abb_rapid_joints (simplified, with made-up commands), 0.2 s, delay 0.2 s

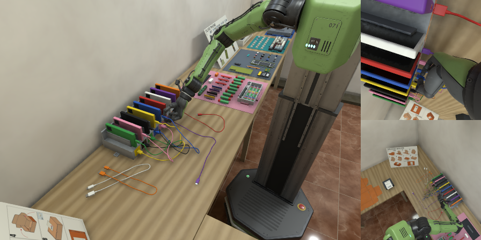R joints -37 54 90 -7 -119, 378 -506 91, 99 -14 -6, -5 3 -100, 2, tips 18 35 106, 18 58 107, 7 46 62, -10 43 55. Torso joints 824. Base. Camera 978 149 789, -58 -52 -63, -66 75 -2
MoveAbsJ [-36.6,54.1,90.4,-7.2,-119.5], v10, fine, tool0;
g_MoveTo 1.6;
Set_thumb [18.3,35.4,106.3];
Set_index [18.4,58.4,107.2];
Set_middle [6.7,45.6,62.3];
Set_ring [-10.2,43.4,55.4];
Set_torso [824.0];
Set_base [0.0,0.0,0.0];

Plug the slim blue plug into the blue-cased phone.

MoveAbsJ [-37.0,54.8,90.5,-7.7,-121.5], v20, fine, tool0;
g_MoveTo 0.0;
Set_thumb [18.3,40.3,104.2];
Set_index [19.3,52.5,103.5];
Set_middle [6.8,45.4,61.5];
Set_ring [-10.2,43.2,55.0];
